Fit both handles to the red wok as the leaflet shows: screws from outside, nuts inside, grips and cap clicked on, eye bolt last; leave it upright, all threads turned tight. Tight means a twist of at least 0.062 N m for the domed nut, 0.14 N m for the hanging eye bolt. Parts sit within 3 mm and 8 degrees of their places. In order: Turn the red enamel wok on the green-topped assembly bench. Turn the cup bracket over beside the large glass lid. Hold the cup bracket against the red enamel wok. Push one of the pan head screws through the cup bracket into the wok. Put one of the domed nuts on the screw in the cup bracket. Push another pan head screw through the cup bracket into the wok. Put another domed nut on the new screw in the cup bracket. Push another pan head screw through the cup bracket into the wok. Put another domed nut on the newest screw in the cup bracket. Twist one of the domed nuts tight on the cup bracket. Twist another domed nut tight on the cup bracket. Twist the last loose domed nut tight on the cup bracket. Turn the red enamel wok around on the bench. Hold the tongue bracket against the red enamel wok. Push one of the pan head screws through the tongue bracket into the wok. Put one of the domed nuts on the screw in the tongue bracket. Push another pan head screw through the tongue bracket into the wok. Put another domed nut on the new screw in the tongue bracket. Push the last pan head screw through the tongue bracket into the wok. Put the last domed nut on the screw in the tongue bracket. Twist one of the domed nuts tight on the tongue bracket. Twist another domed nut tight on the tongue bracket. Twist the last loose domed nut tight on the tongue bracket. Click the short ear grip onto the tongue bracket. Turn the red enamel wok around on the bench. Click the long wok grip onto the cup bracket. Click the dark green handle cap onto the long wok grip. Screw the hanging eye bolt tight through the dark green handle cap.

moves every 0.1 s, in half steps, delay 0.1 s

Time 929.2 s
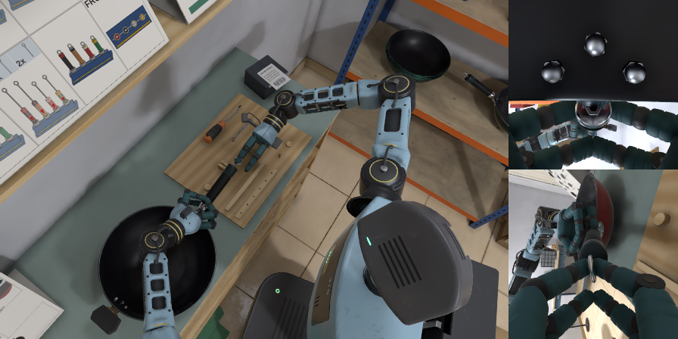C561 R511731381443531424511595530000t518493630i519504629m481507631r481493631e611681408 L487742356556537574420500560019t519518608i519482607m481496607r481504606e480699245

R492478495417546391500t500505499r500508497
R488480499417546391500i500494498m500492497
R486482501417544391500r500508497
R484486503415544391500m500492497
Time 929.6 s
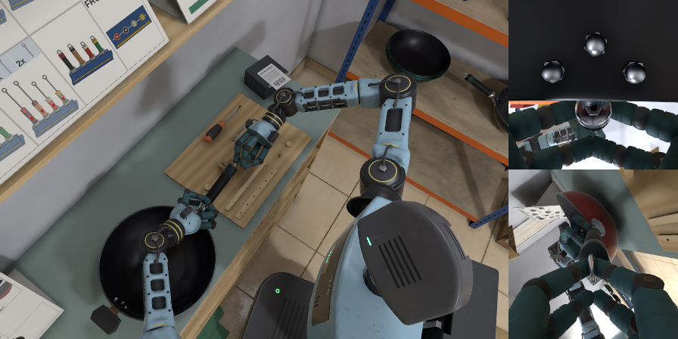C561 R510728381442531424566573480000t518494630i519504630m481506631r481494631e611681408 L487742356556537574420500560019t519518608i519482607m481496607r481504606e480699245

R481488507415544391500t500505498i500492497m500491496r500509496
R483492511417546389500t500506498i500490496m500489496r500511496
R483496511417546389500t500508497i500489495m500488495r500512495
R483500511417546389500t500509497i500486494m500486494r500514494
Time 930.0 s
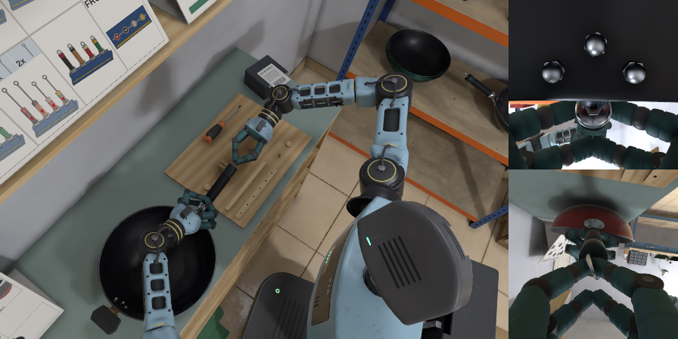C561 R507727382443531424581506441000t518494631i519505631m481506631r481494631e609681408 L487742356556537574420500560019t519518608i519482607m481496607r481504606e480699245

R485504511417546391500t500510496i500485493m500485493r500515493
R487510511417544391500t500511495i500484492m500484492r500516492
R489514509417544391500t500512494i500483491m500483491r500517491
R493516509417544391500i500481490m500482490r500518490
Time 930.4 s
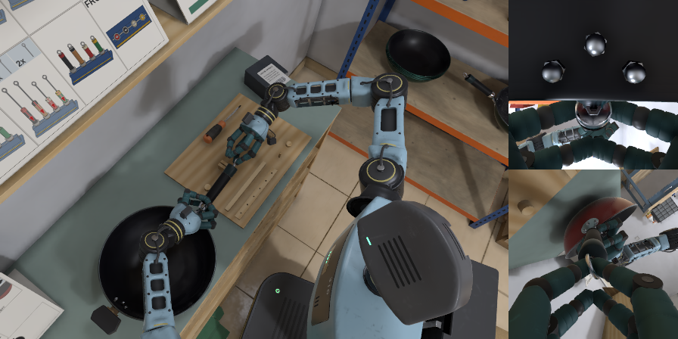C561 R504728385443531424546435439000t518495631i519503631m481505631r481494631e606682409 L487742356556537574420500560019t519518608i519482607m481496607r481504606e480699245

R497518508417546391500t500510495i500483490m500481489r500519489
R502520506417546391500i500483489m500479488r500521488e490502503
R506520502417546391500t500511494i500481489r500522488e492500503
R510518499417544391500t500512494i500480488m500477487r500523487e494500502
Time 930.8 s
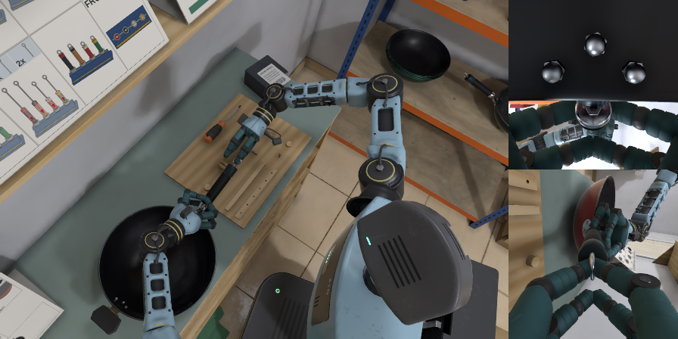C561 R504731386443531424483405474000t518497630i519502630m481505631r481495631e604683410 L487742356556537574420500560019t519518608i519482607m481496607r481504606e480699245

R512518497417544391500t500513493i500479487m500476486r500524486e498502502
R515516493417544389500i500478486m500475485r500525485
R517514491417544389500t500514492i500477485m500474484r500526484
R519510488417544389500t500515491i500476484m500473483r500527483
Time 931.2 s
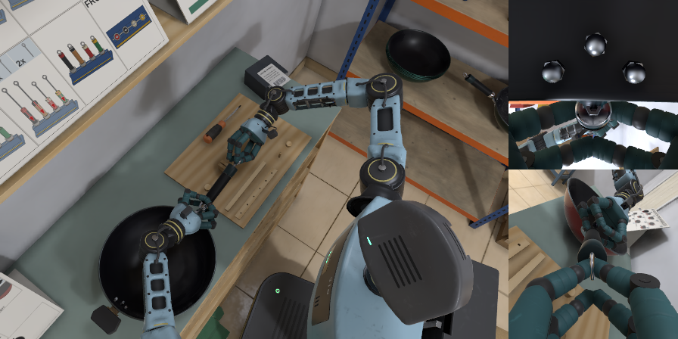C561 R505734386443531424430433525000t518497630i519501630m481505631r481495631e604683410 L487742356556537574420500560019t519518608i519482607m481496607r481504606e480699245

R519506486420542395500i500475483m500472482r500528482
R515502489442532425500t500516490i500474482m500471481r500529481
R509500491467518457500t500517490i500473481m500470480r500530480
hold
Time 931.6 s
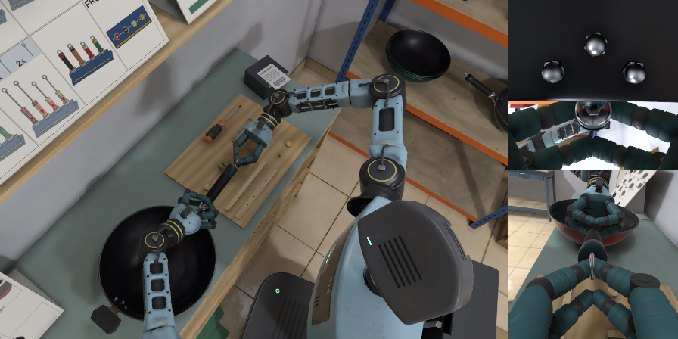C561 R508735385443531424419491558000t518497630i519501630m481505631r481495631e606683409 L487742356556537574420500560019t519518608i519482607m481496607r481504606e480699245

hold
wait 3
R500498498500500500500t500514492i500477484m500474483r500526483
Rt500500497i500494494m500491493r500509493
Rt500484501i500515500m500512499r500489499 Li500525474
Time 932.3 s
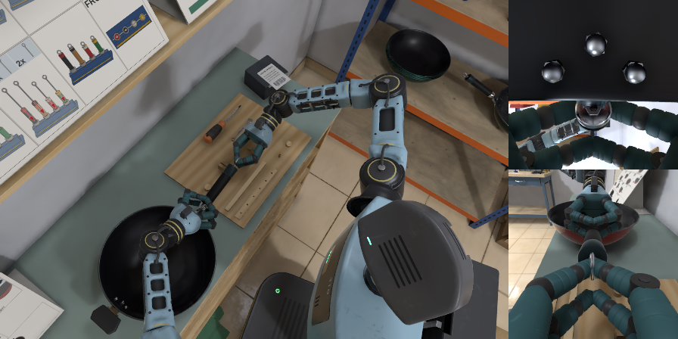C561 R508735385443531424420496559000t518497630i519501630m481505631r481495631e606683409 L487742356556537574420500560019t519518608i519482607m481496607r481504606e480699245

Rt500479501i500523501m500520500r500481500
Rt500479502i500526502m500518501
R502498496t500490501i500515501
Ri500506500
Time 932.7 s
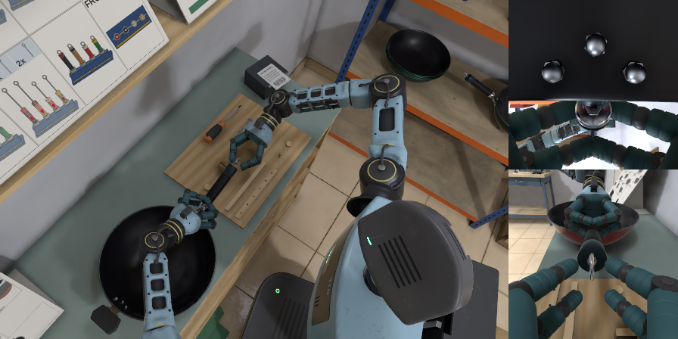C561 R508735385443531424420497559029t518476631i519522631m481521631r481479631e606683409 L487742356556537574420500560019t519518608i519482607m481496607r481504606e480699245

hold
hold
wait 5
R498496500514492519500
R494494505540480551500
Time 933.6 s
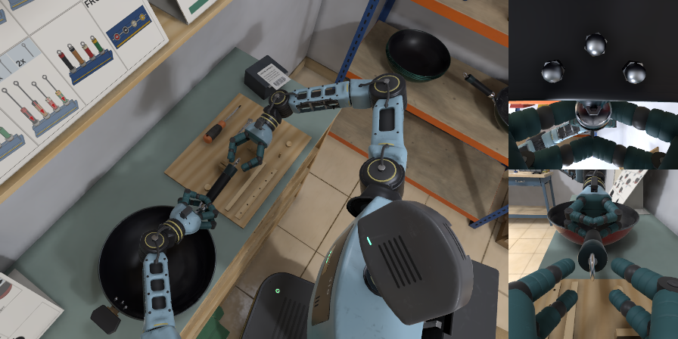C561 R508735384443531424420497559034t518475631i519525631m481524631r481476631e606683409 L487742356556537574420500560019t519518608i519482607m481496607r481504606e480699245

R489492509563466583500
R485490509578458601500
R486486505584456607500
R486482503585454611500
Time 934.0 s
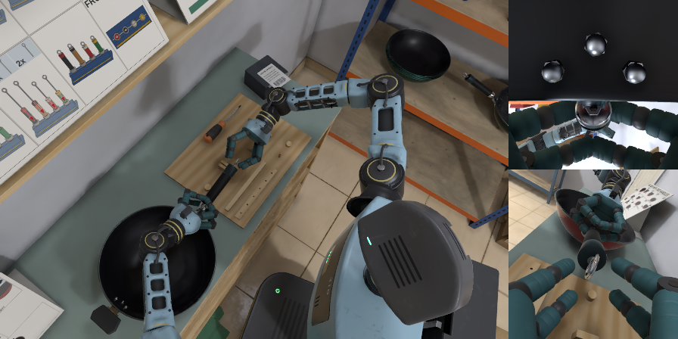C561 R507735386443531424421454540034t518475631i519525631m481524631r481476631e605683409 L487742356556537574420500560019t519518608i519482607m481496607r481504606e480699245

R488480499585454611500
R490478497585454611500
R495476494585454611500
R499476490585454611500
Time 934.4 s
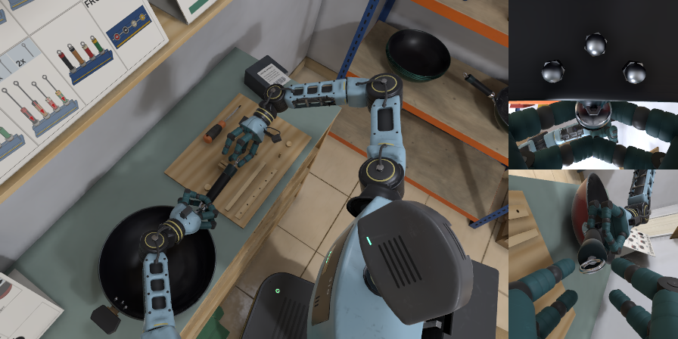C561 R504731386443531424470406484034t518475631i519525631m481524631r481476631e604684410 L487742356556537574420500560019t519518608i519482607m481496607r481504606e480699245

R503476488585454611500
R505478486585454611500
R509482485585454611500
R513484483585454611500
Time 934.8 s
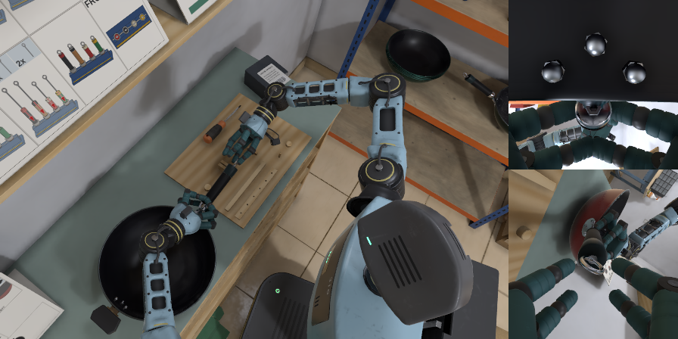C561 R504728385443531424535426443034t518475631i519525631m481524631r481476631e605683409 L487742356556537574420500560019t519518608i519482607m481496607r481504606e480699245

R516488481585454611500
R520492482583454611500
R520496482583454611500
R519500484585454613500
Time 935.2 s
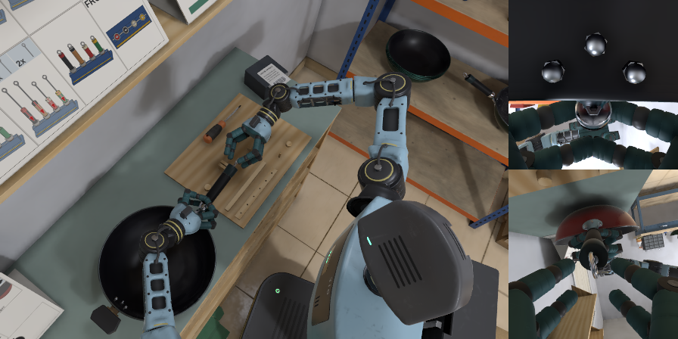C561 R507726383443531424578492438034t518475631i519525631m481524631r481476631e608681409 L487742356556537574420500560019t519518608i519482607m481496607r481504606e480699245

R519506486585454613500
R519510488585454611500
R519514491585454611500
R517516493585454611500
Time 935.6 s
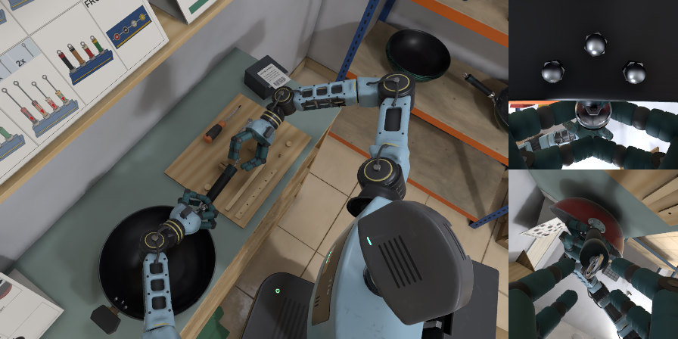C561 R509727381443531424572564472034t518475631i519525631m481524631r481476631e610680408 L487742356556537574420500560019t519518608i519482607m481496607r481504606e480699245

R514518497585454611500
R510520499585454611500
R506520502585454611500
R502520504585454613500
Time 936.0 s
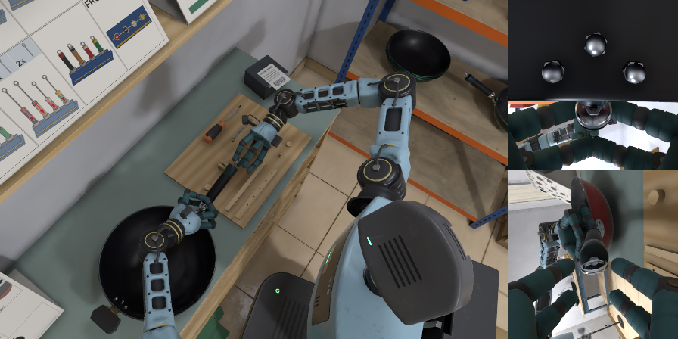C561 R511731381443531424520595523034t518475631i519525631m481524631r481476631e611680408 L487742356556537574420500560019t519518608i519482607m481496607r481504606e480699245

R497520508585454613500
R495518510585454611500
R493514509571462592500
R496506504547476560500
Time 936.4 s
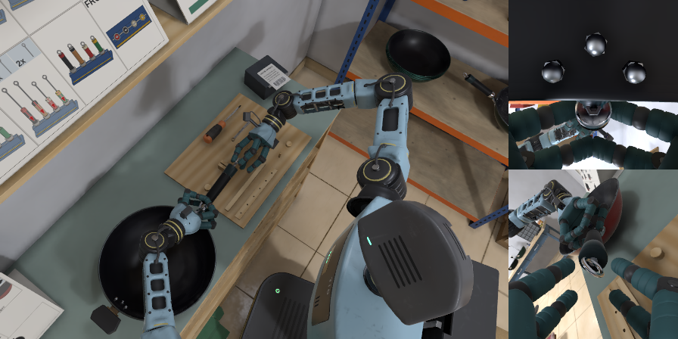C561 R511734382443531424456567560034t518475631i519525631m481524631r481476631e609681408 L487742356556537574420500560019t519518608i519482607m481496607r481504606e480699245

hold
hold
hold
hold
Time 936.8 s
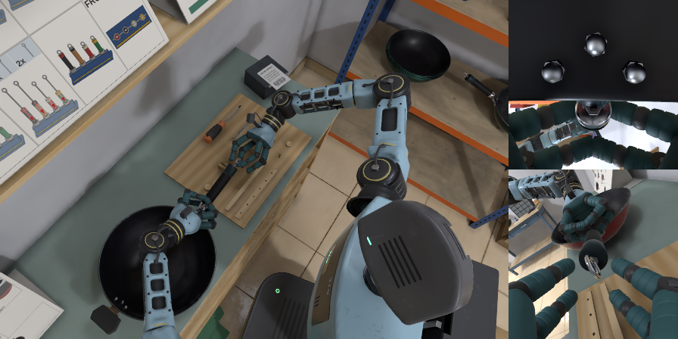C561 R510735383443531424440548564034t518475631i519525631m481524631r481476631e608682408 L487742356556537574420500560019t519518608i519482607m481496607r481504606e480699245

Rt500505500i500496500m500495500r500505500
R502500498
Rt500505500
Rt500505500i500496500m500495500r500504500
Rt500505500i500496500m500495500r500504500
